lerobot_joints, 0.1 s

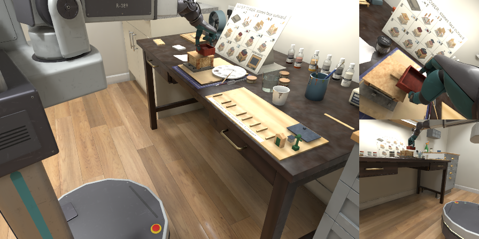R joints -11 83 105 -20 -50 35, 730 95 890, 0 0 -100, 96 -27 0, 30, tips 15 11 122, 15 80 123, 7 32 72, -8 29 66, -17 31 58. Torso joints 667. Base. Camera -150 -777 1267, 53 65 -54, 77 -64 -2
{"j1.pos": -10.9, "j2.pos": 82.5, "j3.pos": 104.9, "j4.pos": -20.3, "j5.pos": -50.4, "j6.pos": 35.0, "grip.pos": 32, "thumb_x.pos": 15.0, "thumb_y.pos": 11.2, "thumb_z.pos": 122.4, "index_x.pos": 14.9, "index_y.pos": 80.0, "index_z.pos": 123.2, "middle_x.pos": 6.8, "middle_y.pos": 32.3, "middle_z.pos": 72.3, "ring_x.pos": -7.9, "ring_y.pos": 29.2, "ring_z.pos": 66.0, "little_x.pos": -16.8, "little_y.pos": 30.6, "little_z.pos": 58.1, "t1.pos": 667.2, "forward.pos": 0.0, "left.pos": 0.0, "turn_left.pos": 0.0}

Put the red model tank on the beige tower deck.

{"j1.pos": -14.4, "j2.pos": 82.6, "j3.pos": 123.4, "j4.pos": -22.0, "j5.pos": -51.6, "j6.pos": 38.9, "grip.pos": 16, "thumb_x.pos": 15.0, "thumb_y.pos": 22.4, "thumb_z.pos": 120.4, "index_x.pos": 15.8, "index_y.pos": 65.3, "index_z.pos": 122.1, "middle_x.pos": 6.8, "middle_y.pos": 32.3, "middle_z.pos": 71.6, "ring_x.pos": -8.1, "ring_y.pos": 29.7, "ring_z.pos": 63.7, "little_x.pos": -15.8, "little_y.pos": 30.6, "little_z.pos": 57.9, "t1.pos": 667.2, "forward.pos": 0.1, "left.pos": 0.2, "turn_left.pos": 0.0}
